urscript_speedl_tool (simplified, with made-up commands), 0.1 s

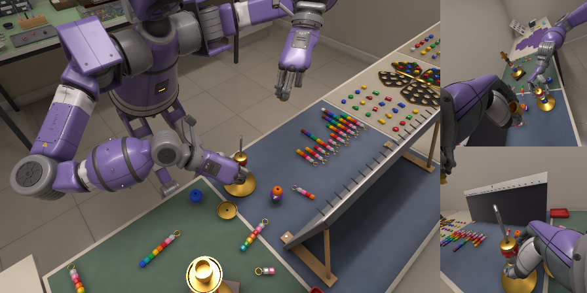R 35 578 455, 47 71 53, 75 0 -66, 26, tips 15 18 124, 15 74 126, 6 44 74, -10 40 66. L 144 380 532, 0 100 0, 36 0 93, 22, tips 15 -28 124, 23 -65 125, 7 -65 125, -11 -43 56. Base. Camera 666, -2 74 68, 100 3 0

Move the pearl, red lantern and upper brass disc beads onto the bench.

right: speedl(in_tool([0.000, 0.000, 0.000, 0.00, 0.00, 0.00]), a=5)
right: rq_move(202)
right: set_thumb([0.001, 0.021, 0.000])
right: set_index([0.001, -0.021, 0.000])
right: set_middle([0.000, 0.000, 0.000])
right: set_ring([0.000, 0.000, 0.000])
left: speedl(in_tool([0.000, 0.000, 0.000, 0.00, 0.00, 0.00]), a=5)
left: rq_move(237)
left: set_thumb([0.000, 0.000, 0.000])
left: set_index([0.000, 0.000, 0.000])
left: set_middle([0.000, 0.000, 0.000])
left: set_ring([0.000, 0.000, 0.000])
set_base([0.000, 0.000, 0.00])
